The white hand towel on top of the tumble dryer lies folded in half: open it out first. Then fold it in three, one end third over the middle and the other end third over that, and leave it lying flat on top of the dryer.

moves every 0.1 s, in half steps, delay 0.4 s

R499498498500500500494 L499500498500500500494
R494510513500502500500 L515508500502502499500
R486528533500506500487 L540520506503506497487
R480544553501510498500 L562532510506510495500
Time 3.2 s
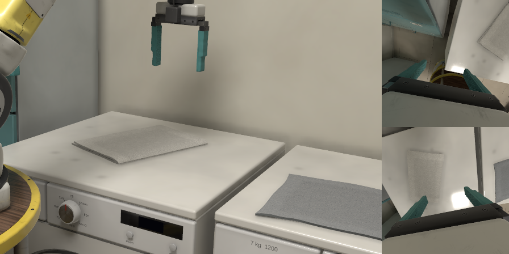C515 R494555597500600500589500455110e451473521 L381565603500600500589500455110e338456537

R477554564502512499490 L575540514507512496493
R474558567502512499500 L581544514508514494500
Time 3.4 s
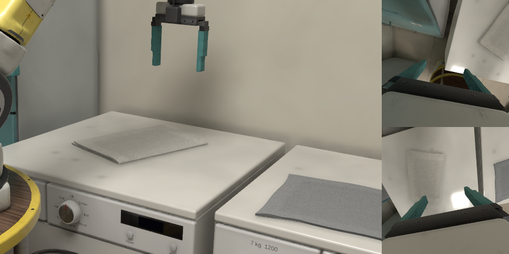C515 R494555598500600500589500455110e451473521 L381565603500600500589500455110e338456537

R473560569502514499493 L581546514508514494493
R473560571502514499500 L582546512508514494500
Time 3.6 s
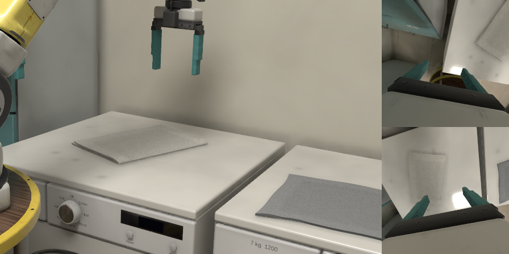C515 R492559602500600500588500453097e451475524 L387568604501600501588500453097e340456539

R475562570502512499493 L582548512509514492493
R474562567502512499500 L580550513509514492500
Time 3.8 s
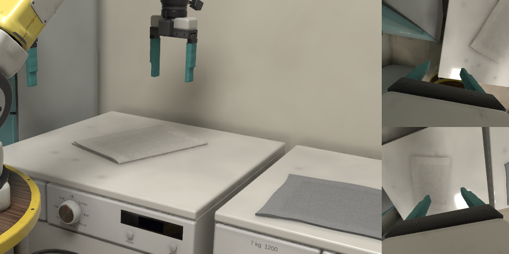C515 R490566610500600500586500448090e451479530 L396573606503600504586500448090e345458544

R474562565502514499494 L577548514508514494494
R477562564502512499500 L576548512506512493500
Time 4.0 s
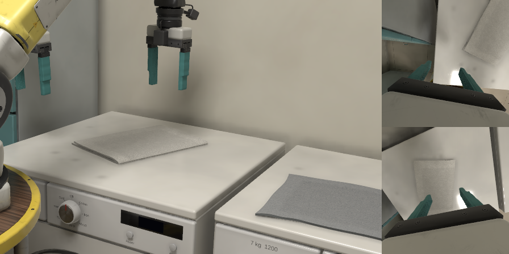C515 R487573618501600501583500444083e451484537 L405578608505600507583500444083e350460548

R478562560502510499495 L572550511506512493495
R478558554502510499500 L564548508508512494500
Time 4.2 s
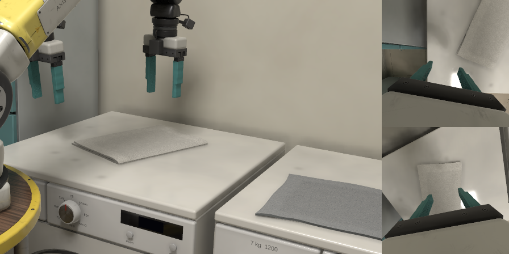C515 R483581627501600501579500439076e449494546 L416585610509599510579499438076e359464555

R481554549502510499497 L558544509507510496497
R484548541502508501500 L548538508506508495500
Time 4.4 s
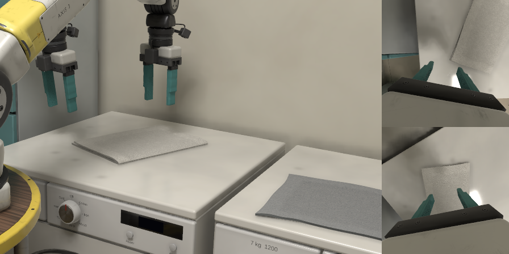C515 R481588635502600502576500435070e448501553 L424591612511599511576499435070e365468559

R486540533500506500500 L540532506503506497500
R490526520501504498500 L526520503503504497500
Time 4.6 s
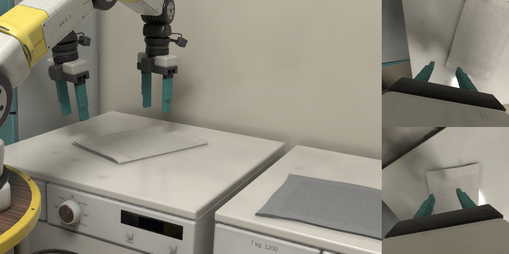C515 R479594640502600502574500433065e448505556 L430595613513598513573499432065e368470560

hold
hold
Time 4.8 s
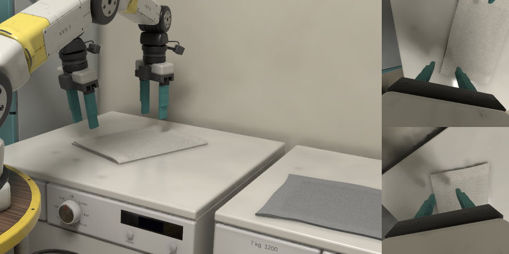C515 R477599645502600502572500430062e446513560 L436600614514598515571500429062e373473563

L499498498
hold
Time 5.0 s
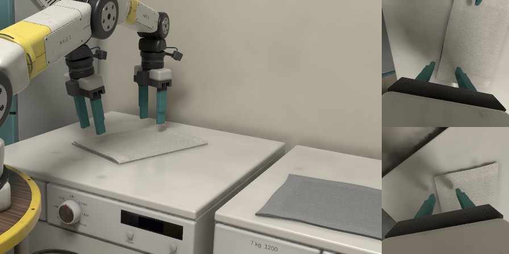C515 R476604648502600502570500429062e445521564 L440603615516598515569500428062e377476565

hold
hold
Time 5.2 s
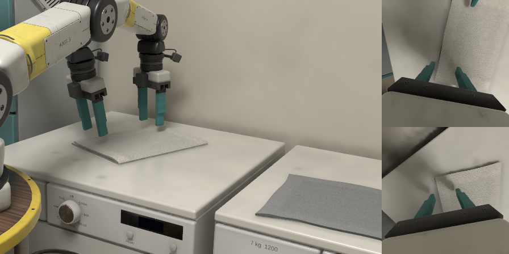C515 R475604649503600502570500429062e445523565 L441604615516597516569500428062e378477565

R497498495 L499496498
hold
L499498498
hold
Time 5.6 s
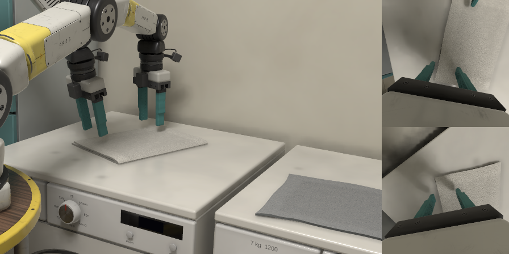C515 R475604649503600502570500429062e445523564 L441604615516597516569500428062e378477565

hold
R499498496
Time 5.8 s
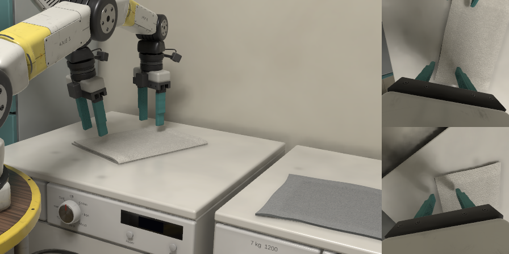C515 R475604649503600502570500429062e445523564 L441603615516597516569500428062e378477565

R501502498 L497504497
R502506499502500501500 L495508496499500502500
R502508501 L494510498
R500508500502500499500 L496510499
R499510498 L497510497
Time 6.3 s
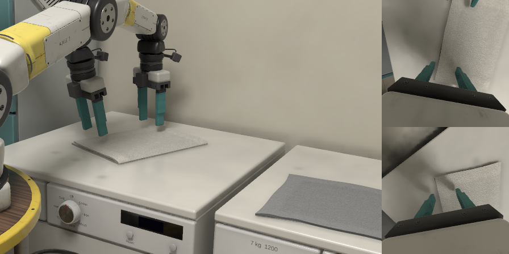C515 R476604649503600502570500429062e445523564 L441603615516597516569500428062e378477565

R499508498 L497510497
R499508498 L499510498498500501500
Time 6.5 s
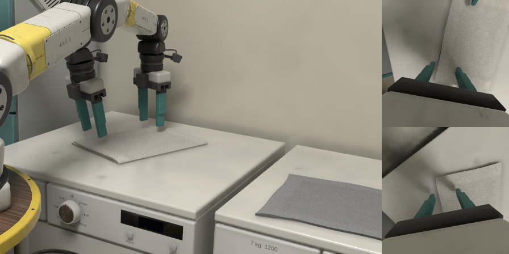C515 R476605649503600503570500429062e445523564 L441604615516598515569500428062e378477565

R499510498 L498510499
R499510496 L498510499500500500500
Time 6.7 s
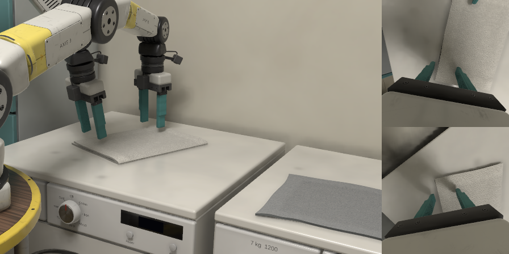C515 R476606649503600503570500429062e445524564 L440606615516598515569500428062e379478566

R499510496 L499508498
R499508498 L499508498
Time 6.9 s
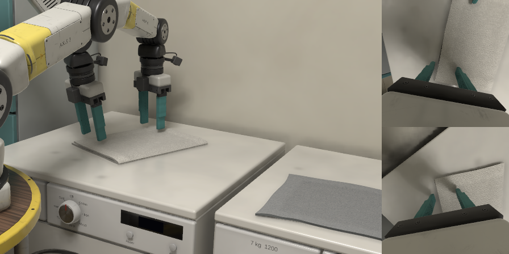C515 R476607649503600504570500429062e445524564 L440607615516598515569500428062e379478566

R499510498 L499510498
R499512498 L499512498
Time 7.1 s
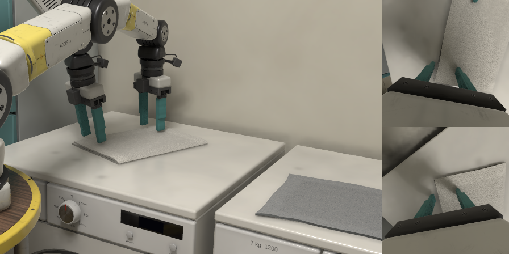C515 R476608650503600504570500429062e445524565 L440608615515598514569500428062e379479567

R499498498 L499496498
R499496498
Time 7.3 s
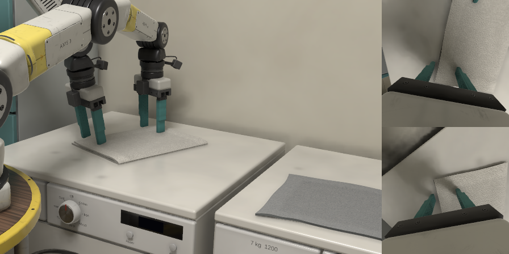C515 R476610649503600504570500429062e445525565 L440609615515598515569500428062e380480567

hold
hold
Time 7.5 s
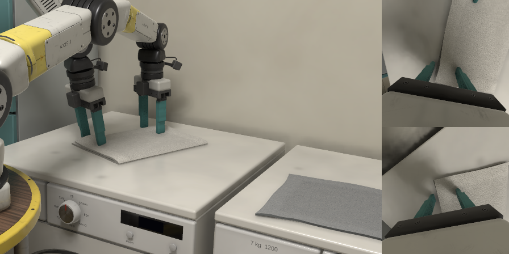C515 R476610649503600504570500429062e445525565 L440610615515598515569500428062e380480567

hold
hold
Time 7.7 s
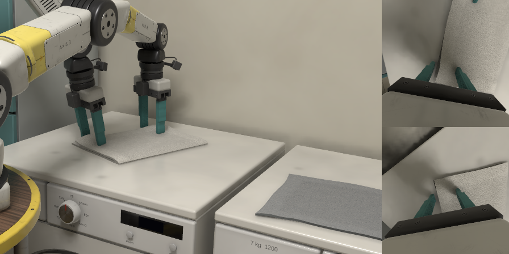C515 R476610649504600503570500429062e445526565 L440609615516598514569500428062e380480567

hold
R484500497502498499500 L487500496500498500500
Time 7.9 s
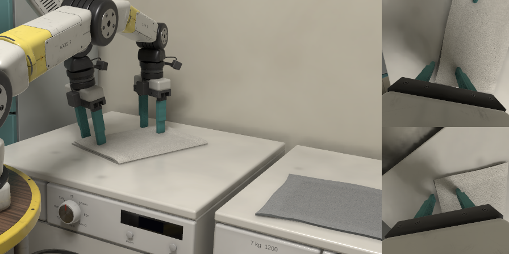C515 R476610649503600503570500429062e445525565 L440610615515598514569500428062e380480567

R468502497506496495500 L473502492500496500500
R451500496506494495500 L459500490499494502500
R443500496506494495500 L451500490499494502500
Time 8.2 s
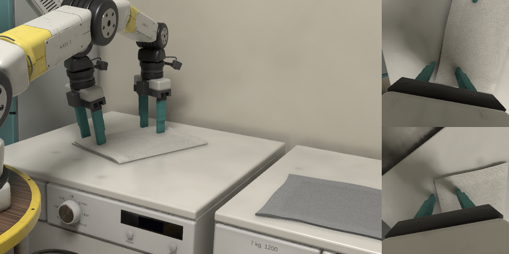C515 R476610649503600503570500429062e445525565 L440609615515598514569500428062e380480567

R437500496508494494500 L447502489499494502500
R432498497508494494500 L443500487499492502500
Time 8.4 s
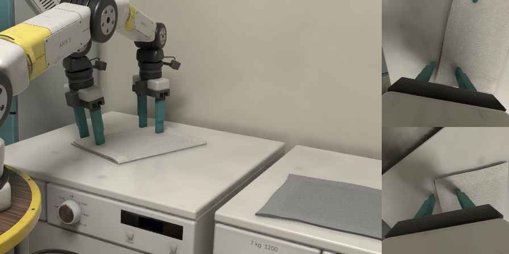C515 R474610649504600504571500429062e445524565 L439610614515598514570500428062e380479567

R434500497508494494500 L445500488499492504500
R440500497507496496500 L450500492499494504500
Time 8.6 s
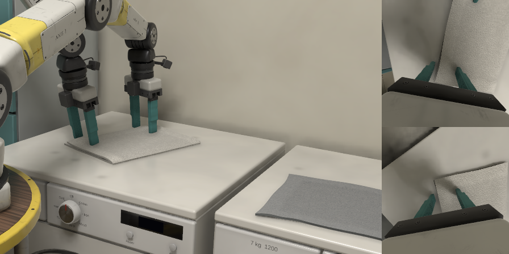C515 R468610649507600507573500431062e440515563 L433610613514598515572500430062e377477566

R451500496506496495500 L457502491499496502500
R461500497505496497500 L465502492499496502500
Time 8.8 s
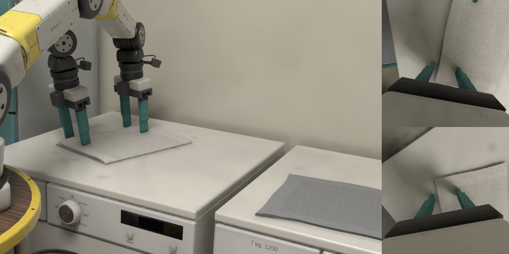C515 R462610649509599509574500433062e438511562 L428610612514598515573500432062e375476565

R476500497 L481500494
hold
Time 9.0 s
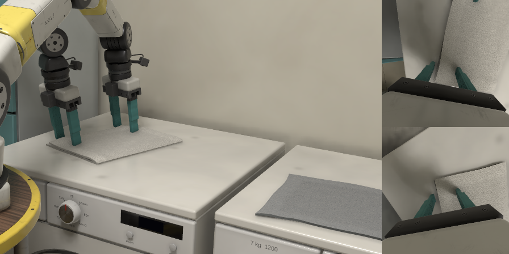C515 R456610648511599512575500434062e433506561 L423610611513598514575500434062e373474564

hold
hold
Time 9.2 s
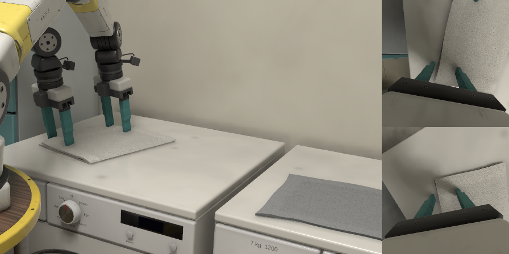C515 R451610648512598514576500436062e430503561 L418610610512598514576500435062e371473564

R501500498500500500487 L501500498500500500487
R503500497500500500475 L503500497500500500475
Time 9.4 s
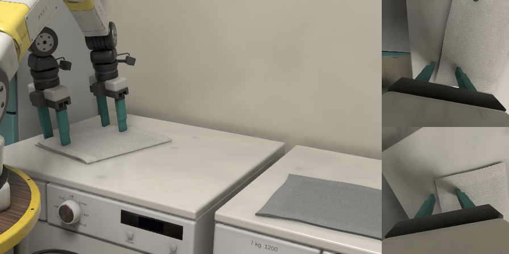C515 R449610648512598515577500436062e428502560 L417610609512598514577500436062e370472563

R507500492 L506500493
R512500489502500501468 L509500490502500501462
R511500491 L512500489
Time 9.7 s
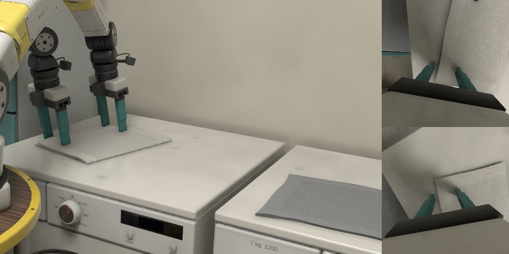C515 R449610648513598515577500436062e428502560 L417610609512598514577500436062e370472563

R512500489500500500490 L512500489500500500490
R514500487500500500490 L514502487500500500490
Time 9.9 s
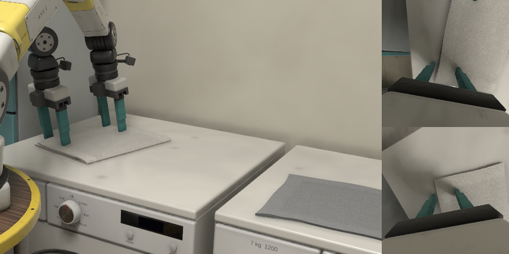C515 R449610648513598515577500436046e428502560 L417610609512598514577500436061e370472563

R514500487500500500493 L516502488500500500490
R514500487500500500493 L514500487500500500493
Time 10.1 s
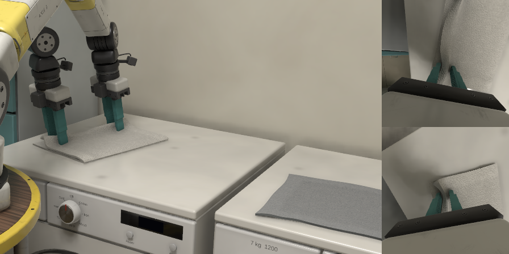C515 R450610647513598515577500436024e429501559 L418610608512598514577500436024e371472563

R512500489 L512500489500500500495
R509500492
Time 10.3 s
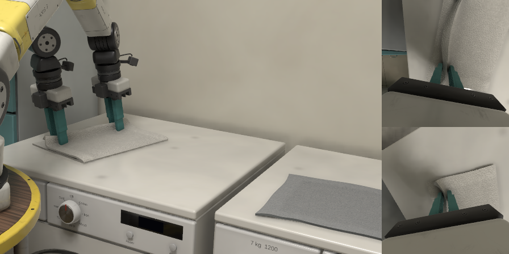C515 R452610646513598515577500436014e429500559 L419610607512598514577500436014e372472562

hold
hold
